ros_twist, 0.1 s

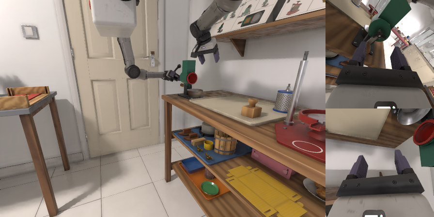R 469 -142 975, 53 22 -82, -52 85 -11, 69. L 437 220 864, 8 -100 1, -86 -7 51, 62. Base. Camera -23 -861 953, 29 91 -29, 95 -30 0

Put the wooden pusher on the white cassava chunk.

right_twist: {linear: {x: 0.013, y: -0.248, z: -0.108}, angular: {x: 0.07, y: 0.02, z: -0.30}}
right_gripper: {position: 0.069}
left_twist: {linear: {x: 0.000, y: 0.000, z: 0.000}, angular: {x: 0.00, y: 0.00, z: 0.00}}
left_gripper: {position: 0.062}
cmd_vel: {linear: {x: 0.000, y: 0.000}, angular: {z: 0.00}}
